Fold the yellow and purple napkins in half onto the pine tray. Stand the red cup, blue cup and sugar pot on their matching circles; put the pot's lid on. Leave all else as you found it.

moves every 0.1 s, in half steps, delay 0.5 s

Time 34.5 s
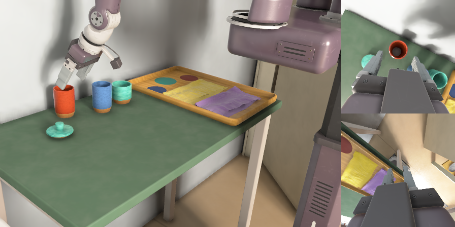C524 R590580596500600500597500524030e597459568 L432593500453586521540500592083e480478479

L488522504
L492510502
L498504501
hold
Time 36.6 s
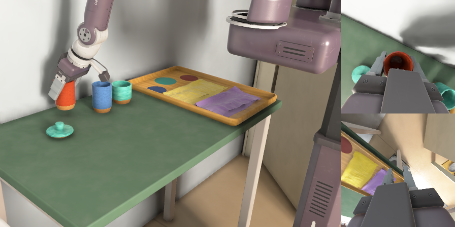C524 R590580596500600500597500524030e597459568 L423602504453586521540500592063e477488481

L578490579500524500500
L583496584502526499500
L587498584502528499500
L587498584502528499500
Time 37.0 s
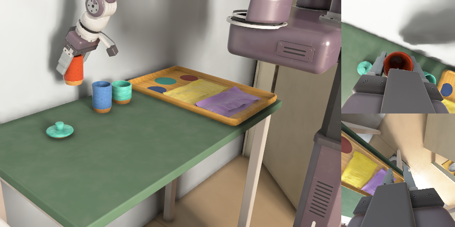C524 R590580596500600500597500524030e597459568 L430584511454586524546500589063e484472483

R501498497 L586498582500528500500
L586498582499526498500
L586498582501526497500
L586498582502528499500
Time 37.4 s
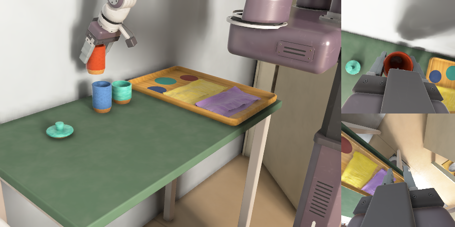C524 R590580596500600500597500524030e597459568 L447581529459586532562500579063e495468494

L586500582502528499500
L586500582500526500500
L586498582500526500500
L588496581502526499500
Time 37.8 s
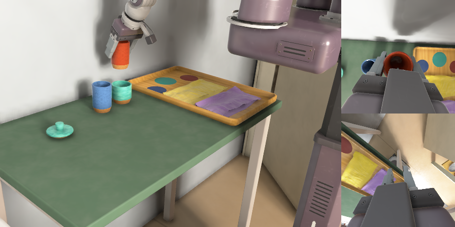C524 R590580596500600500597500524030e597459568 L465581546466586538575501566063e504468503

L587498579502524499500
L585498580502524499500
L585496580502524499500
L587498579500522500500
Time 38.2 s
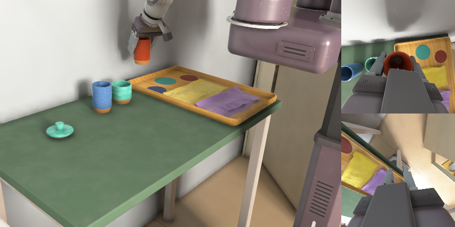C524 R590580596500600500597500524030e597459568 L480581561473586543585500553063e512469509

L586502577500520500500
L583508575503520501500
L576530565503516501500
L563550553503514501500
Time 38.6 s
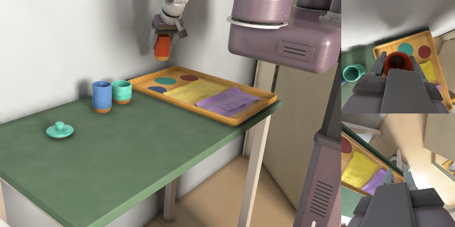C524 R590580596500600500597500524030e597459568 L497581578481586547593500538063e522472516

L547566539502510499500
L534572528502508499500
L524558517
L516536510
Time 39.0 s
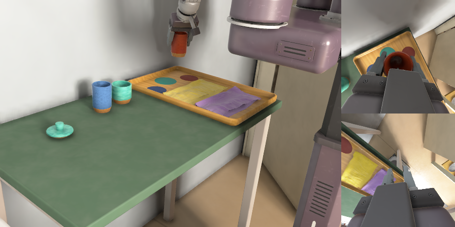C524 R590580596500600500597500524030e597459568 L515583596489586550598500522063e533482523

L508514503
hold
hold
hold
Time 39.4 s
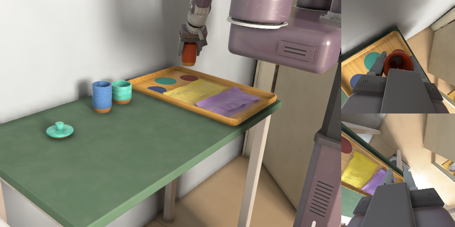C524 R590580596500600500597500524030e597459568 L523595603492586550599500516063e536494527

L500504500
L499512503
L500522504
L498530505
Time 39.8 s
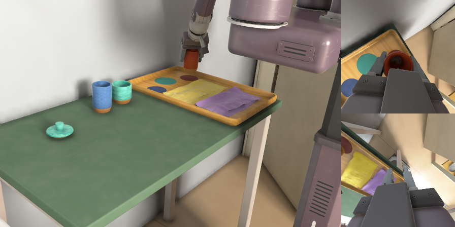C524 R590580596500600500597500524030e597459568 L525600605492586551599500515063e537500528

L500530504
L499524503
L500514500
L499506498
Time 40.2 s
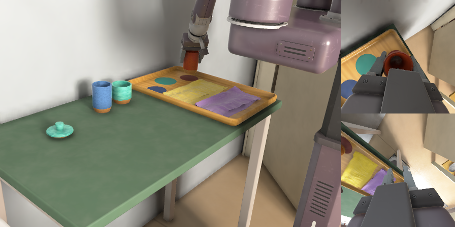C524 R590580596500600500597500524030e597459568 L525603606492586551599500515063e537503528

hold
hold
hold
L500502496498502501519
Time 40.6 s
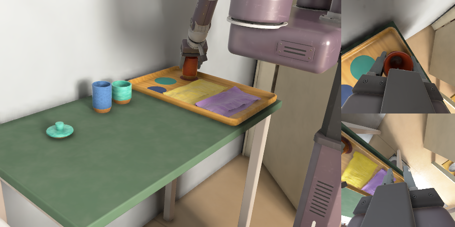C524 R590580596500600500597500524030e597459568 L525609607492586551599500515063e537509528

hold
L501502497500500500500
hold
L502492495
L502484490
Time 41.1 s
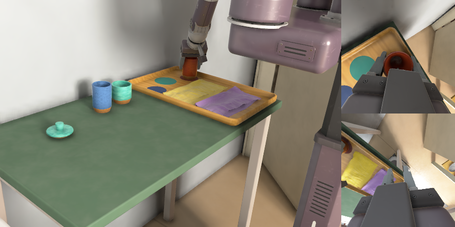C524 R590580596500600500597500524030e597459568 L525609607492586551599500515063e537510528

L503468480
L505452470
L498440461500498500500
L490440449497496499500
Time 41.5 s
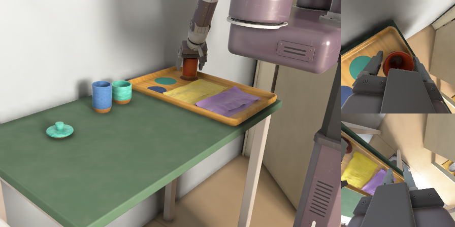C524 R590580596500600500597500524030e597459568 L525609607492586551599500515082e537510528

L472450436496492500500
L453468425496488500500
L438482417493484499500
L428490411490482498500
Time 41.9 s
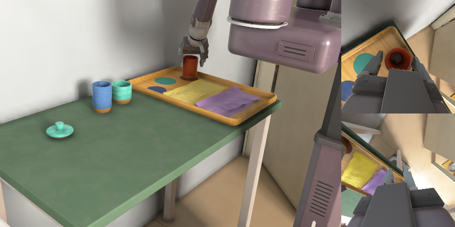C524 R590580596500600500597500524030e597459568 L526602603492586551599500515082e537498527

L423494407490480498500
L422496407492478497500
L422496407492478497500
L421496406492476497500
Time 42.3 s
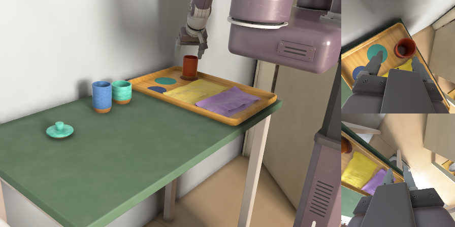C524 R590580596500600500597500524030e597459568 L519594590490587549598500521082e532484523

L421494406492474497500
L421496406492474497500
L421496406492474497500
L422496405491472496500
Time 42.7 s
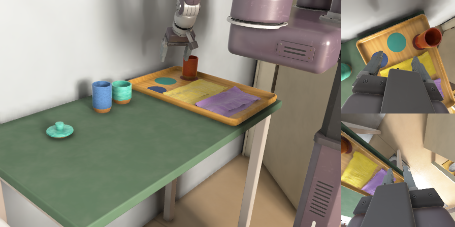C524 R590580596500600500597500524030e597459568 L504592572485590542594499535082e522477517

L422494405493472495500
L423494407494472496500
L422494405494470496500
L422494405493470495500
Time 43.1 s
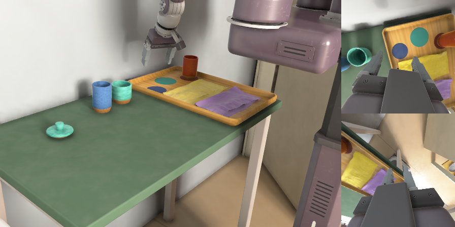C524 R590580596500600500597500524030e597459568 L490591556481592535587500549082e514474512

L427496409493472495500
L432496415494474496500
L446496429495478496500
L461496450496484497500
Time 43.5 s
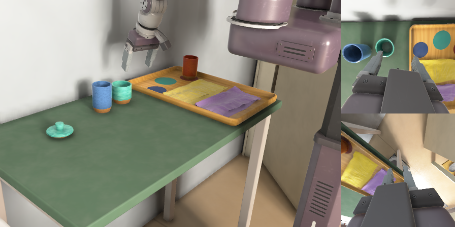C524 R590580596500600500597500524030e597459568 L475591537478594527577499564082e504471502

L477498469
L489498483500496500500
hold
hold
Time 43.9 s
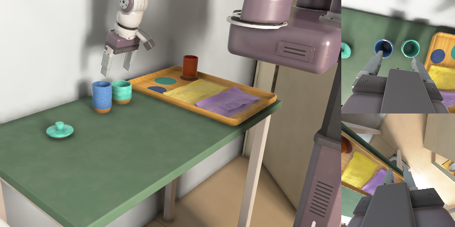C524 R590580596500600500597500524030e597459568 L459590518477596518561500579082e493470491

hold
hold
L499508498
L496518502
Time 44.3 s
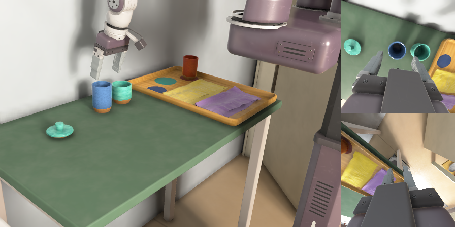C524 R590580596500600500597500524030e597459568 L455589513477596516557500582082e491470488

L493538504
L489554505
L486564507
L484564508
L488554506
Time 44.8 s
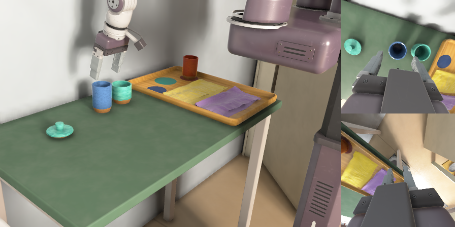C524 R590580596500600500597500524030e597459568 L455591513477596516556500583082e491472489

L491542505
L495526503
L498514501
Le512516489
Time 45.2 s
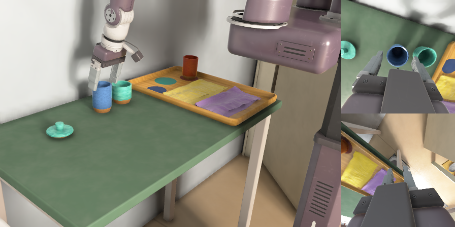C524 R590580596500600500597500524030e597459568 L452602515478596515556500583082e487484491

L502500499
Le514512488
L501498497500500500472
hold
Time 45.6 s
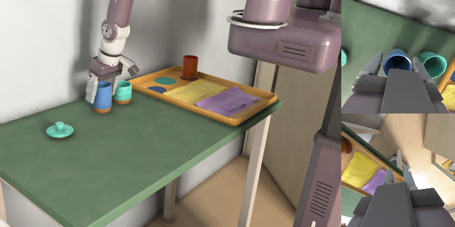C524 R590580596500600500597500524030e597459568 L451610516477596515556500583082e486490492

hold
hold
hold
hold
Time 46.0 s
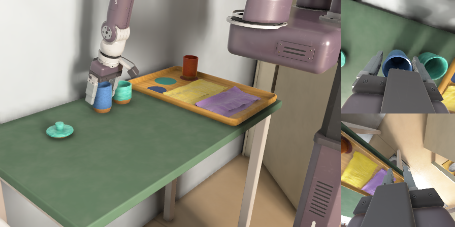C524 R590580596500600500597500524030e597459568 L450611516477596516556500583081e485491492

L502488499500500500490
L503474501
L505452504500502500500
L510432511500504500500
L522424520500508500500
L531428529500510500500
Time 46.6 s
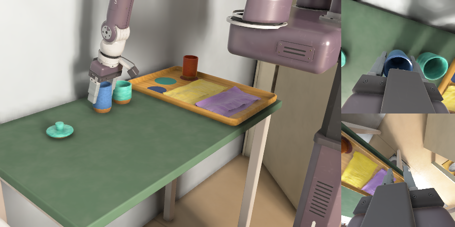C524 R590580596500600500597500524030e597459568 L450611516477596516556500583061e485491492

L541436540500514500500
L553444556500518500500
L566458572500524500500
L576478583500526500500
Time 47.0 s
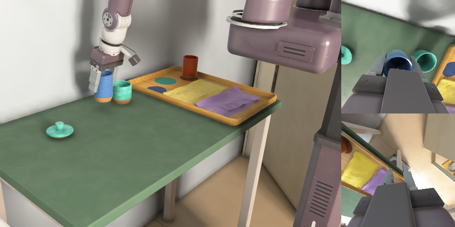C524 R590580596500600500597500524030e597459568 L452598519477596516559500581061e489479492

L583492588501528497500
L584498590502528499500
L583504588502528499500
L578516584500526500500
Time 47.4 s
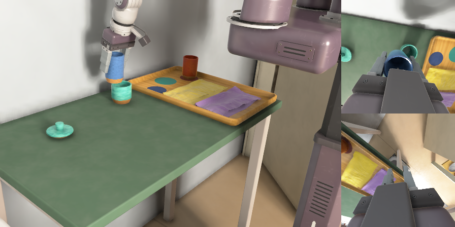C524 R590580596500600500597500524030e597459568 L460588527479596519566500575061e495471495

L571534574500524500500
L561556563502520499500
L548570550502516499500
L533574535502510499500
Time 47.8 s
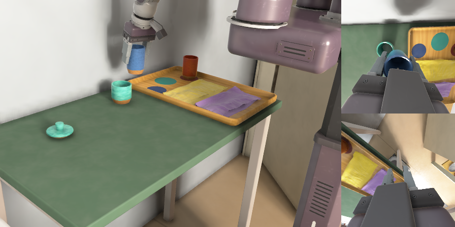C524 R590580596500600500597500524030e597459568 L476586545483596522580500560061e506470504

L522566520502506499500
L511552508
L504534500
L501518497
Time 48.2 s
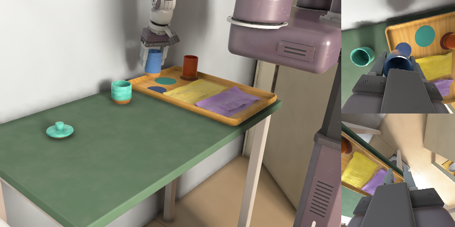C524 R590580596500600500597500524030e597459568 L490597561487596524589500546061e514481515

L501508497
hold
hold
L499502498500500500519
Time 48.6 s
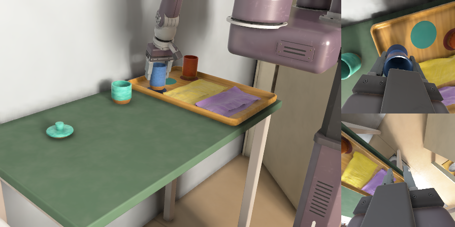C524 R590580596500600500597500524030e597459568 L493608564488596525590500544061e515492518

hold
hold
hold
L500492496
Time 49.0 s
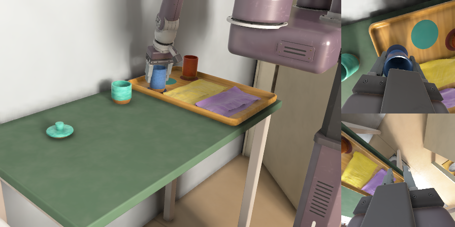C524 R590580596500600500597500524030e597459568 L493609564488596525590500544061e515493519

L504484494
L504468489
L506448486
L502434477500498500500
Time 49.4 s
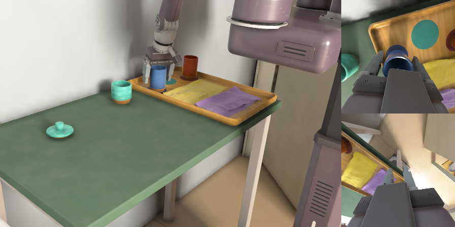C524 R590580596500600500597500524030e597459568 L493610564488596525590500544080e515493519

L492430466500496500500
L474442453500490500509
L451458439500482500500
L433478426500478500500
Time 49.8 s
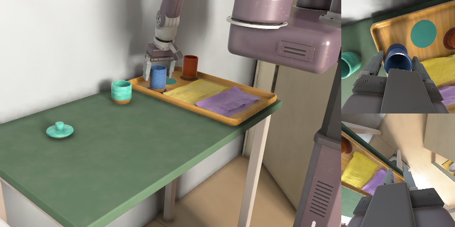C524 R590580596500600500597500524030e597459568 L494605563488596525590500544080e515490518

L422494421499474498500
L421506419499474498500
L424516426500476500500
L439518437500480500500
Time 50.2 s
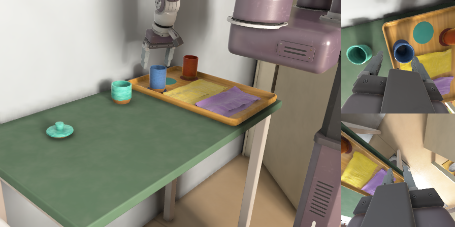C524 R590580596500600500597500524030e597459568 L491593556487596525588500548089e515477513

L457516455500486500500
L474510471500492500500
hold
L498500492
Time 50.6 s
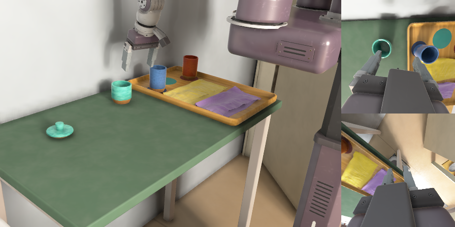C524 R590580596500600500597500524030e597459568 L474593539483596522576499564089e503474503

hold
hold
L499506498
L496518502
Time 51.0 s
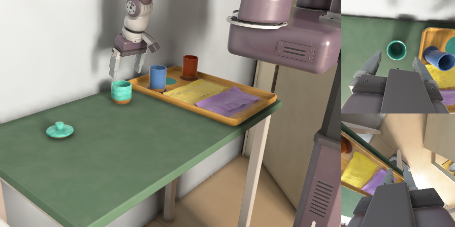C524 R590580596500600500597500524030e597459568 L468595533481596520572499570089e499476500

L494538505
L490554507
L489564510
L489562510501500502500
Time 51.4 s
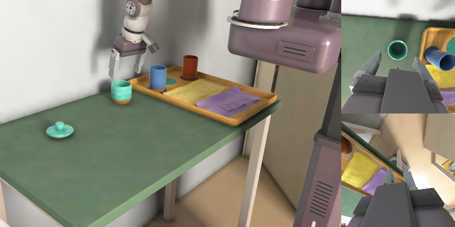C524 R590580596500600500597500524030e597459568 L468595533481596520572500570089e499476500

L491554509
L493542508
L494526505
L498514501
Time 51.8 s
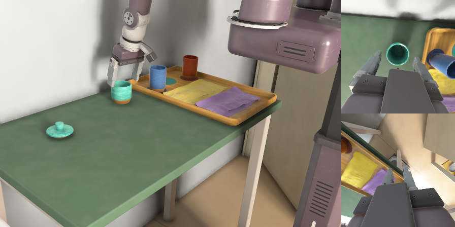C524 R590580596500600500597500524030e597459568 L466606535481596520572499570089e497487502

hold
hold
hold
L499498498500500500471
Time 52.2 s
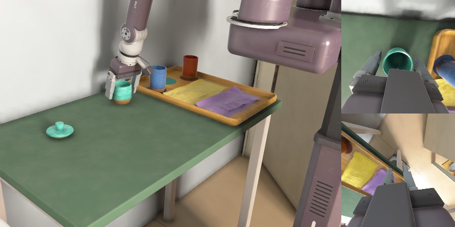C524 R590580596500600500597500524030e597459568 L464616537481596520572500569089e495497504

hold
hold
hold
hold
hold
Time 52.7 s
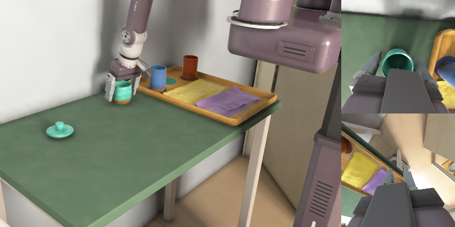C524 R590580596500600500597500524030e597459568 L464616537481596520572500570089e495497504

L501488497
L502474499
L504450503
L510430506500504500500
L517412520500506500500
L526406534500510500500
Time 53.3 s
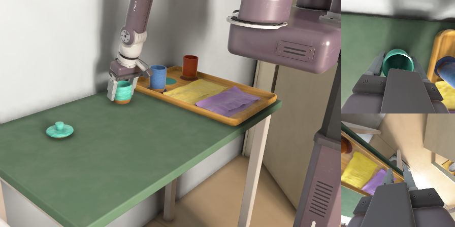C524 R590580596500600500597500524030e597459568 L464616537481596520572500570070e495498504

L535412547500514500500
L543426559499516498500
L553450574499520498500
L560470584500522500500
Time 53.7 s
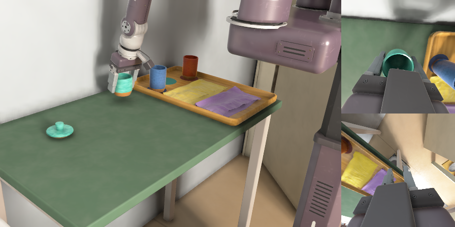C524 R590580596500600500597500524030e597459568 L465605538481596521573500568070e498485504

L566486590500522500500
L568494593502524499500
L568500593502522499500
L566506590503522501500
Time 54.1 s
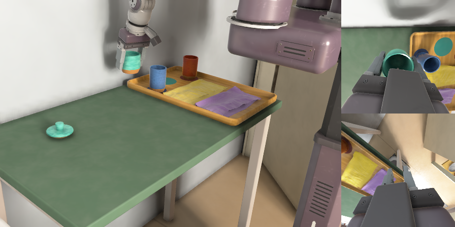C524 R590580596500600500597500524030e597459568 L472589549483596522579500561070e506475507

L559524580503518501500
L552544572502516499500
L543566559502514499500
L535580547502510499500
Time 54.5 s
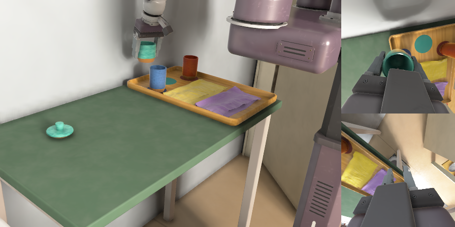C524 R590580596500600500597500524030e597459568 L485587568487596524588500547070e515479515

L525582532502506499500
L517572520503504501500
L509554509
L503540501
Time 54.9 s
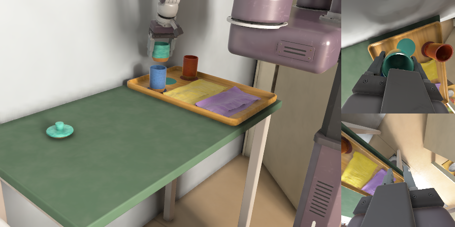C524 R590580596500600500597500524030e597459568 L497594585490596525593500536070e521494523

L499520498
L498510496
L499502498
hold
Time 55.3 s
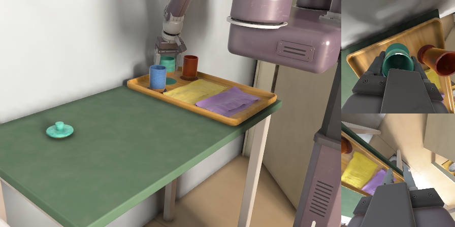C524 R590580596500600500597500524030e597459568 L502610591491596526595500532070e524513524

hold
L500500496500500500519
hold
hold
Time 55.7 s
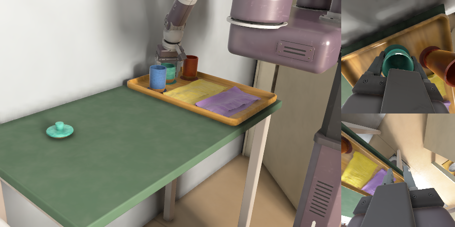C524 R590580596500600500597500524030e597459568 L502615592491596527595500532070e524517524

hold
L501496497
L502486495
L503474492
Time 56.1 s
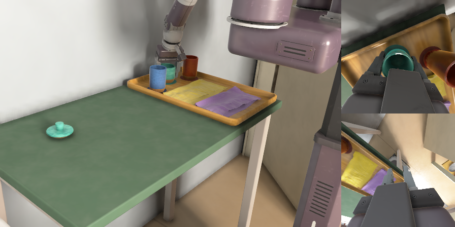C524 R590580596500600500597500524030e597459568 L502615592491596526595500532089e524517524

L503452485
L504432478
L498420465500498500500
L488420450500494500460
L473426433497490499460
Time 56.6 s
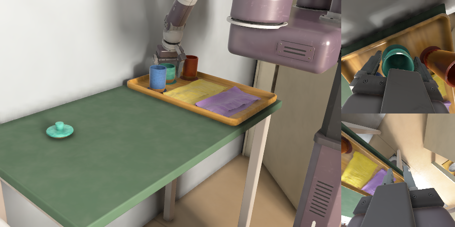C524 R590580596500600500597500524030e597459568 L502614591491596527595500532089e524514524

L459434420497486499472
L449444409497484499500
L444454403499482498500
L442470399500478500500
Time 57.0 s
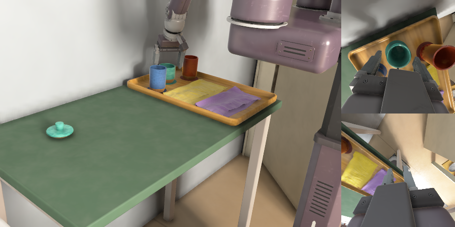C524 R590580596500600499597500524030e597459568 L502602588491596527595500532089e523499524

L440482396498476501500
L439492394497476499500
L439498394497474499500
L438500390498472501500
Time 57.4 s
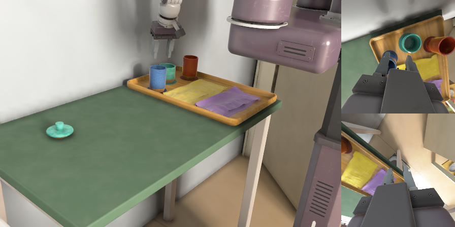C524 R590580596500600499597500524030e597459568 L493588570489596526591500542046e517476514

L438500390498472501500
L436500391500472500500
L435500390500470500500
L435500390500468500500
